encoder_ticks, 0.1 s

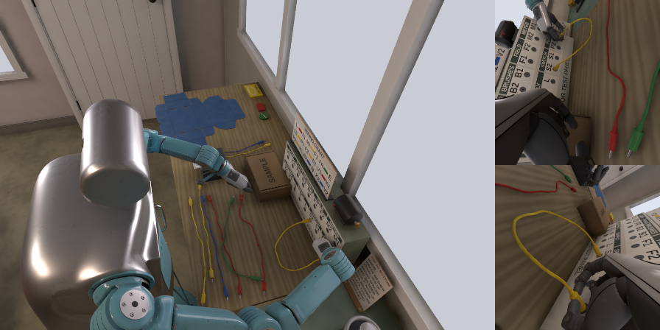R joints 63 15 -45 55 71 -62 -79, 649 -103 818, 36 -1 -93, 2 100 -1, 1, tips 19 36 105, 23 58 107, 6 45 62. L joints 18 52 -29 127 28 -61 -4, 462 259 827, 31 28 -91, -70 71 -2, 12, tips 17 -28 106, 17 -67 107, 6 -43 74. Torso joints 271. Base. Camera 222 -491 1800, 22 65 -73, 95 -30 3
2766,2222,1535,2671,2861,1346,1151,1,19,36,105,23,58,107,6,45,62,2248,2645,1724,3490,2364,1352,2007,12,17,-28,106,17,-67,107,6,-43,74,271,0,0,2048

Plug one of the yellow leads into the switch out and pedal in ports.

2782,2209,1541,2625,2870,1348,1121,0,19,51,98,22,43,98,6,45,62,2252,2642,1722,3486,2365,1351,2005,12,17,-28,106,17,-67,107,6,-43,74,271,0,0,2048
